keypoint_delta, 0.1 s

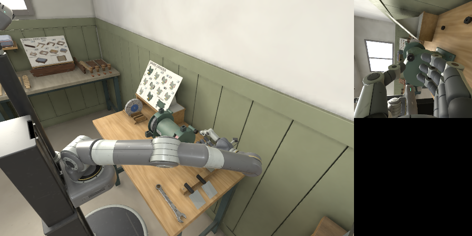R 177 643 719, -63 16 76, 17 98 -6, 35, tips 0 -31 175, 30 29 178, 0 27 178, -30 23 177. Base. Camera 882, 3 58 81, 100 -5 0

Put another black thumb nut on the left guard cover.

R517476523490531492509535486t500501500i500500500m500501500r500505500 B500500500
